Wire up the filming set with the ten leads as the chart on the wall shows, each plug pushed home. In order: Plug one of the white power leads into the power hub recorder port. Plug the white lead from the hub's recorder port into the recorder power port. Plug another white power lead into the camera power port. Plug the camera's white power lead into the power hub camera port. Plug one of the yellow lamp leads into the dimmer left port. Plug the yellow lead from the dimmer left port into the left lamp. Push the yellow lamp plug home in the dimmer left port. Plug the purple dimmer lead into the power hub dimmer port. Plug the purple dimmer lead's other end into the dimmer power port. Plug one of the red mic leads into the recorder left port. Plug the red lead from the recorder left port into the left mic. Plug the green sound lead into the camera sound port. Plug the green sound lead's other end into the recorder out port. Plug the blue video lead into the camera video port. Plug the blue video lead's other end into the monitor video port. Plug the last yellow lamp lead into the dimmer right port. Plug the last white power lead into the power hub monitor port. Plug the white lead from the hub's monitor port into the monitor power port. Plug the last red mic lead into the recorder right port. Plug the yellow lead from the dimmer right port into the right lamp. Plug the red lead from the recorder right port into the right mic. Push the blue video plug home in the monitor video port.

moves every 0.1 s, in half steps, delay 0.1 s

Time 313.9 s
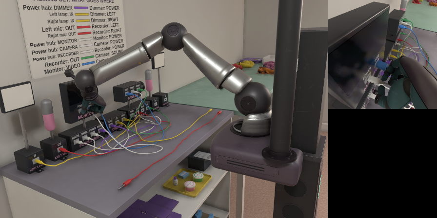C517 R416594539453586522546503589001t517535607i518559608m507544574r490540566l479540559e510518513

Rt500501500i501495500
Rt500501500i500495500
Rt500502500i500495500
Rt500499500i500499500
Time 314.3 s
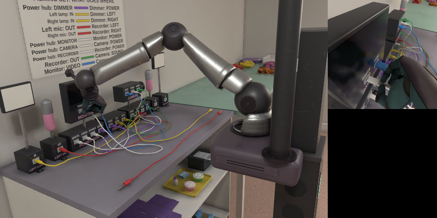C517 R416594539453586522547503588000t517536607i519554609m507544574r490540566l479540559e510518513

Rt501506496i502494496m500500499r500500499l500500499
Rt502513492i503487491m500500497r500500497l500500497
Rt502518489i503484488
Rt502517490m500500497r500500497
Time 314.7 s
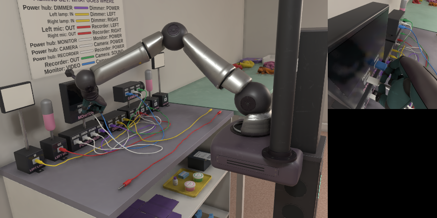C517 R416594539453586522547503588000t518537606i519553608m507544572r490540563l479540557e510518513

R500498500t502513493i503487492m500500497r500500497l501501498
Rt501508496i502491495m500500497l501501498
R498498500i502492495m500500497r500500497l500501498
R494496499t501509495i502490494m500500497l500500498
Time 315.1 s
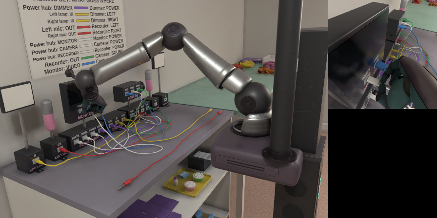C517 R416594539454586522547503588000t518537606i520553609m507544568r490540560l479541554e510518513

R490494499t501511494i501488492m500500497r500501497l500500498
R488494501t501513493i501486491m500500497l500501498
R485494505t502514492i502485490m500500497r500501498l500501498
R483494506t502516491i503483489m500501498r500501498
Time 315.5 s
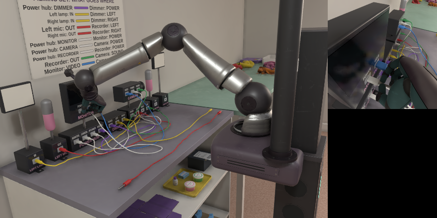C517 R415594539454586522547502588000t517538606i519554609m507544564r490541557l478541552e509519513

R483494508t502516490i503483488
R483496510t503516490i504483488m500501499r499501499
Rr499502499
hold
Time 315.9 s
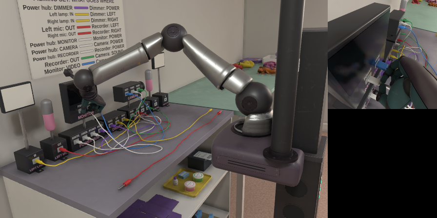C517 R415594539454586522547502588000t517538606i519554608m507545563r490543556l478542551e509519513

hold
R494496503
R502498500
R504498498t502511494i503489492m500500502r500499502l500500501
Rt501500500i500501497m500499504r500498506l500499503
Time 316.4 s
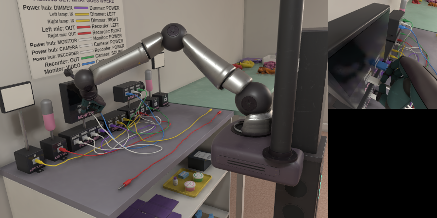C517 R415594539453586522547502588000t517538606i519554608m507545563r490543556l478542551e509519513

Rt500493501i499509499m500499509r500499506l501497506
Rt500491502i499510500m500499506r500498508l501498506
R504496500t500492501i499510501r500499505
Rt500497500i499504500m499500502l500500503
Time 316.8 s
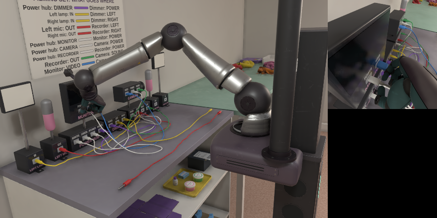C517 R415594539453586522547503588009t517530607i518564608m507544570r490540565l479539558e510518513

Rm499500504r500500501
Rt500501500i500499500
R504496498m500500502
R506490497
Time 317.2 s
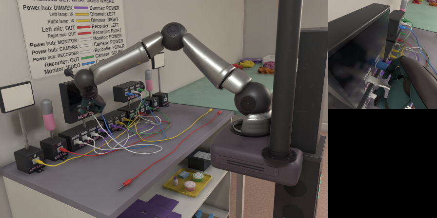C517 R415594538453586522547503588009t517530607i518565608m506543574r490540566l478539560e510518513

R517482488i500499500
R531470473
R551460451500496500500
R567456430500492500500t500499500i500501500
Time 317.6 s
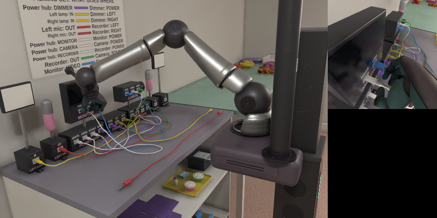C517 R418590535453586522546503589009t517530607i518564608m506543574r490540566l478539560e513514512

R572460418502480502500
R572470414504468504500
R566484414506456505500
R562494414506452503500e572444487
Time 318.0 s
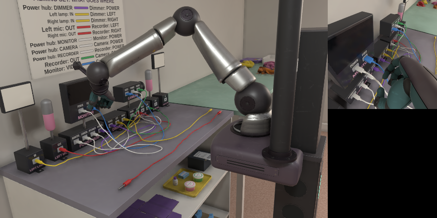C517 R428585522449584517533502594010t517529607i518565608m506543574r490540566l478539560e523503508

R559504411504450502500
R555510411504450502500
R553514411504448502500
R553520411506448501500
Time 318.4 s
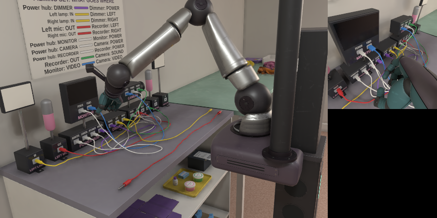C517 R436586507445583505507499600010t517529607i518565608m506543574r490540566l478539560e533496506

R553524411506448501500
R553528413504448498500
R552532417502448498500
R554536419502448496500
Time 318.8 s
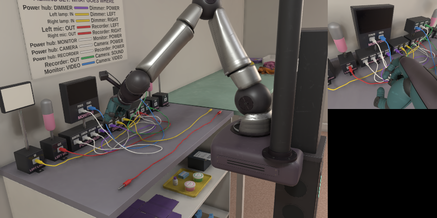C517 R444590493445583491479496598010t517529607i518565608m506543574r490540566l478539560e539492502

R554540419502450496500
R552544421502450496500
R552548423502448496500e497504512
R551552427500448496500e490512521
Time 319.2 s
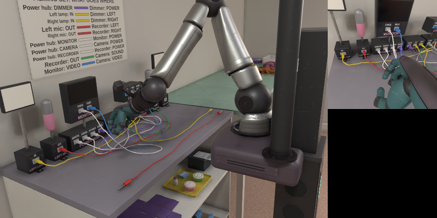C517 R451597480451585479454495588010t517529607i518565608m506543574r490540566l478539560e540491502

R551558429500448496500e479520532
R547562432499448494500e468530539
R542570438499448494500
R537578445499450494500
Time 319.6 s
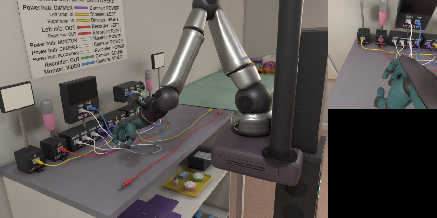C517 R459607468462586467431497572010t517529607i518565608m506543574r490540566l478539560e536495507

R532592455499456494500
R527602464498466496500
R518596476498478498500
R511582487498488500500
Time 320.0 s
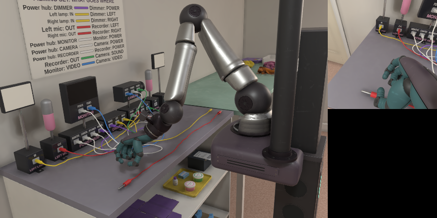C517 R463622462472587459417500556010t517529607i518565608m506543574r490540566l478539560e524508517

R507552495
hold
hold
R502502500
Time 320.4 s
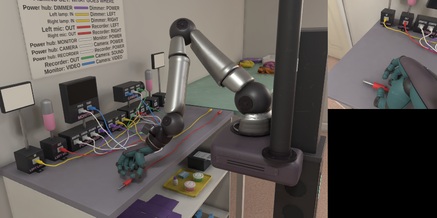C517 R464628461473587458416500554010t517529607i518565608m506543574r490540566l478539560e518515520

hold
hold
R502510500500502500500e491516507
R502522502500504500500e481528508
R502528500e475536510
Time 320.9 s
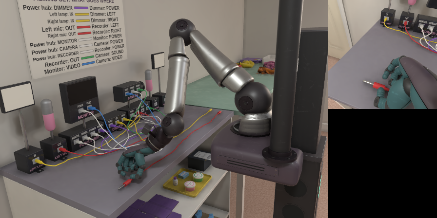C517 R464629461472587458416500555010t517529607i518565608m506543574r490540566l478539560e517517521

R502530500t500505500i500495500e475534508
R502524500e479528506
R502518500i500495500e485520505
Ri501495500e492512503
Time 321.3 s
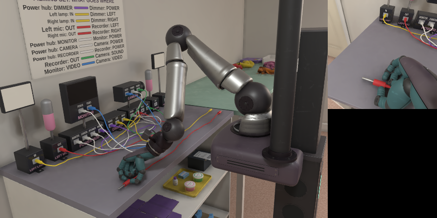C517 R464634461472587459417500556004t517533607i518562608m506543574r490540566l478539560e513522522

Ri501495500
Rt500499499i501497499
Rt500505496i501494495m500500497r500500498l501500498
Rt501511494i502489493r500500497
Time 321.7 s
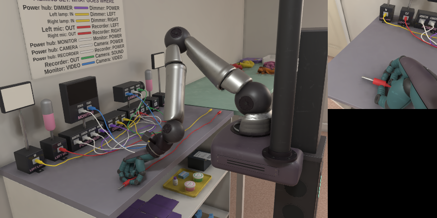C517 R463634461472587459417500556003t518533606i519559608m506543574r490540566l478539560e513522522

Rt501512494m500500497l501500497
Rt500509497i501492497m500500497r500500497
Rt500507498i500493498m500500497r500500497l501500497
R502488502t500505498i500494498m500500497
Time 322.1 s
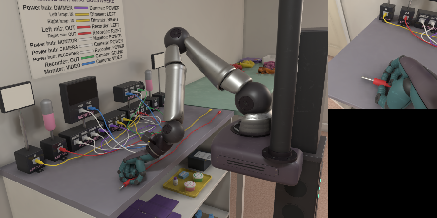C517 R464634461472587459417500556001t518535605i519558607m506544570r490540562l479539556e513522522

R502472502t501507497i502493497m500500497r500500497l500500498
R502442504500506500500t501508496i502491496m500500497l500500498
R503410508500514500500t501505498i501495497m500500497r500501497l500500498
R506384521498524500500m500500497l500501498e599378449
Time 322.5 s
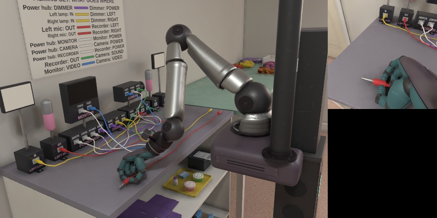C517 R463630462471587459418500557001t518534606i519558608m506544566r490540559l479539553e518515520

R509372537498532500500m500501498r500501498e627368436
R510372559498538500500t501506497i501494497r500501499l500501499
R515384580498542502500t501507496i501493496m500501499l500501499
R519402600498542502500t501509496i502491496r500501499
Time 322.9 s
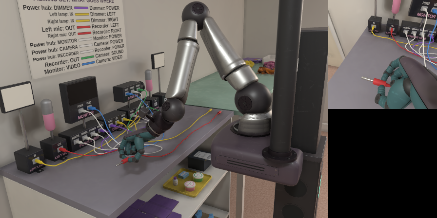C517 R464611468465586464429500570002t518534606i519558608m506544563r490541557l478540552e539495509

R525424617498542502500t501510495i502490494r499501499l500501499
R530442629498542502500t501508496i502491495r499501499
R533458638498542502500t500505498i500495497r500501499
R535470642498542500500
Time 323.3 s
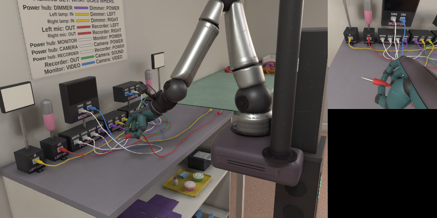C517 R467599486457585472446501584002t518534606i519557607m506545563r490542556l478541551e558485496

R536478644498542500500r500501500
R536482644498540500500t501505498
R538484644498540502500
R538486644498538502500e518500502
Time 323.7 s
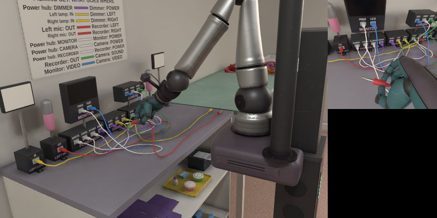C517 R473595508451585480466502594002t518534606i518558607m506545563r490543556l478542550e564483490

R538486644500538502500
R538486644500538502500
R538486644498536500500
R539486642498536502500i501494497
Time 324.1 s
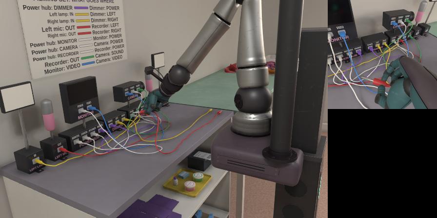C517 R478593531447584490486503599002t518534606i518558607m506545563r490543556l478542550e566483492

R539486642498534500500
R538488644500534502500
R536486644500532500500e501512548
R536486644500532502500
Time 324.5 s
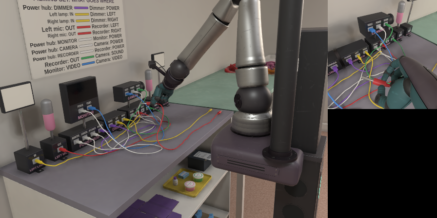C517 R484591553446584499504504600002t518534606i518558607m506545563r490543556l478542550e566485497

R538486644498530502500
R539486642498530502500
R537486642498528502500
R535492642498528500500
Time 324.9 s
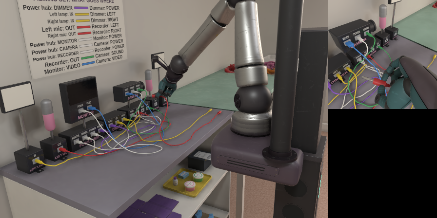C517 R490589576446584506520505598002t518534606i518558607m506545563r490543556l478542550e566487506

R531502644498528500500
R525524639498528500500
R514552628500526502500t500507497i501493497
R500580608500524502500t501508496i502492496e464568603
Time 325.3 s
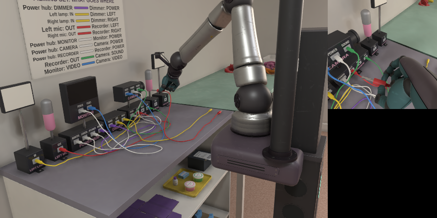C517 R494591598447584513534507594002t518534606i518558607m506545563r490543556l478542550e565494519

R486606583500524502500t501509495i502491495e448578602
R472620564500524500500t501511495i502490494e439586597
R461630549500524500500t502512494i502489493
R447622545500522500500i502488493
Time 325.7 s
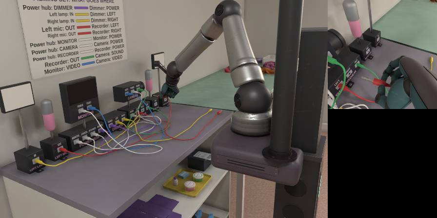C517 R493606613449584519545508589002t518534606i519557607m506545563r490543556l478542550e557506535

R433606546500518502500t502514493i502487492
R429580546500512502500i499486492
R434552540
R451528529
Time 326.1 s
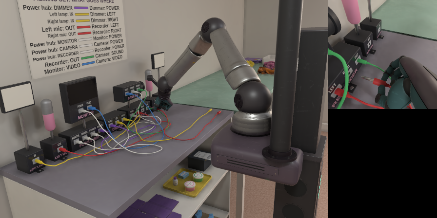C517 R483623620450584523553509584001t518535606i518557607m506545563r490543556l478542550e547521544

R470512515502502500500
Rt501510495i502491495
Rt501506497i501494497
hold
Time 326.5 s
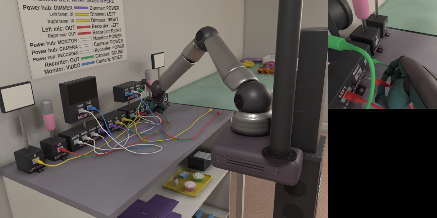C517 R478625623450584524554509584002t518534606i519557608m506545563r490543556l478542550e544524546

hold
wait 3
R500498496
hold
hold
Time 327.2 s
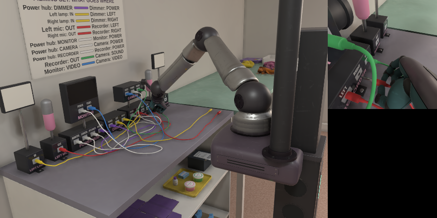C517 R478625623450584524554508584002t518534606i518557608m506545563r490543556l478542550e544524546

hold
hold
R499498508496502496500
R496498516493502491500
R494498518
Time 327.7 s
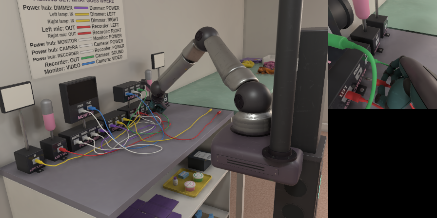C517 R478625624451584523555508583002t518534606i518557608m506545563r490543556l478542550e544525546

R493498511
R493498507
R493498505
R491498505
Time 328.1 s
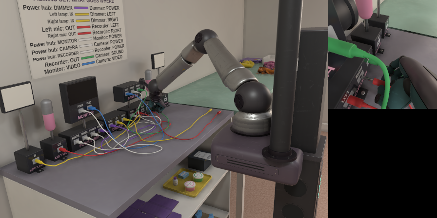C517 R477626626454586521555509583002t518534606i518557608m506545563r490543556l478542550e544527547

R489498505
hold
hold
hold
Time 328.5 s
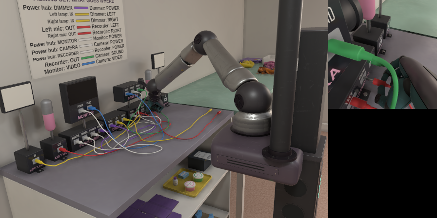C517 R475625627454586521555509583002t518534606i518557608m506545563r490543556l478542550e543528548

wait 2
R500498500
R498498500t501510496i502491495m500500501l500500501
R491498505t501512494i502488493
R485498507t501513494
R481498510m500500499l501500500
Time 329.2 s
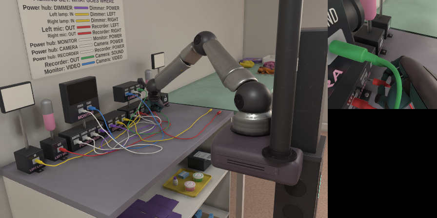C517 R475625627454586521555509583002t518534606i518557608m506545563r490543556l478542551e542529548

R481496510t502514493i503486492
R479496510500500500500t503517492i503484490
R481498508t504519490i504482488
R481496508t504522487i504480486
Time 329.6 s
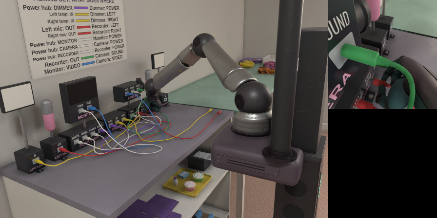C517 R473626629454586521556509582001t516535606i519557608m506545562r490543556l478542551e541531549

R477496510t505524485i505478483
R475496512t506526483i506476481
R473496513t506525483i506476482
R473496513
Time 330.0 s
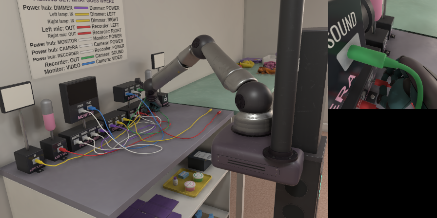C517 R471626629455586522556509582001t514535605i518557608m506545562r490543556l478542551e540533549

R473496513
R481496510
hold
hold
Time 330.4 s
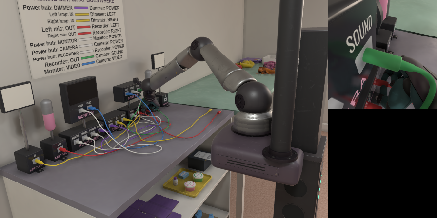C517 R469625631455586522556509582000t514536605i518558608m506545562r490543556l478542551e539535549

hold
R494498501
R500498498t505519489i504480487
R502498498t502507497i502492497
R502498498t500499500i500501500
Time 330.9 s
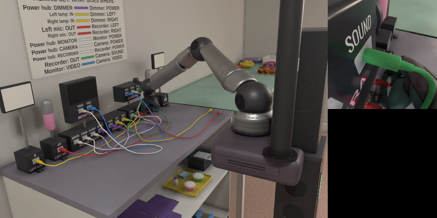C517 R469625631454586522556509582001t514536605i519558608m506545562r490543556l478542551e539534549

Rt499497500i499503500
Rt499495500i499505500
Rt502493501i499506499m500499505r500498503l500500503
R502498498t504493502i499506499m500499506r500499503l500499503
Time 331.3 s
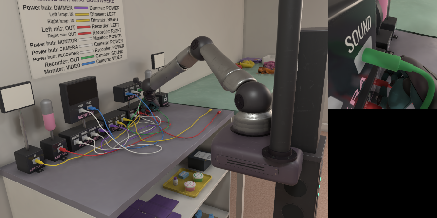C517 R469625631454586522556509583005t513533605i518561608m506545562r490543556l478542551e540534549

Rt505493502m500501507r500498506l501498506
Rt504494502i499505501m500500506
R502498496t503494501m500500502l500500503
R507494495t501495501m500500502r500500502l500500502
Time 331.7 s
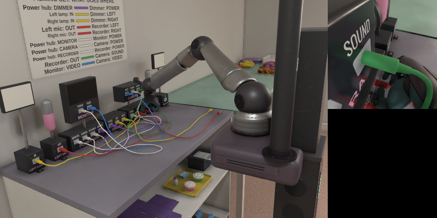C517 R469625631454586521555509583010t519529606i518564607m506544571r490541562l479539557e540533549

R519486486m500500502r500500502
R538472476i499502501r500500502
R562448466502500498500t498499500m500500502r500500502l500500501
R578422457506498497500t498504500i500498500
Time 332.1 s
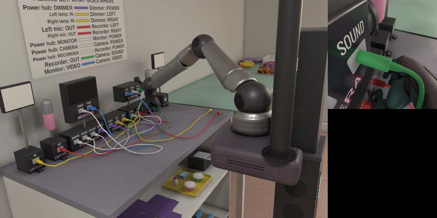C517 R472623629454586521556509583016t519524607i517567608m506544573r490541565l478540559e543528547

R589404452515492491500t498507497i501494497m500499500r500499500l501500500
R595392451524486484500t499505500i500497500m500500501r500500501l501499500
R599388453528482477500t500508497i501492497m500500499r500500499l501500499
R602390460529478473500t500500501i500501501m500500501r500500501l500500501
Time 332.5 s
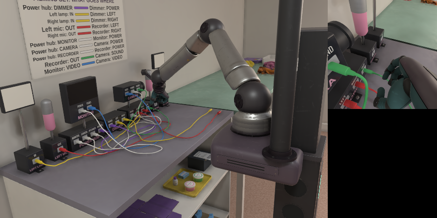C517 R486608622457586527552499585008t517530606i518563607m506543574r490540566l479539559e551510537

R611402474527476468500t501504498i501494498m500500499r500500499l500500499
R622420489526474464500t500497502i499503502m500500501r500500501l500500501
R626446510522472460500
R624472524518472458500
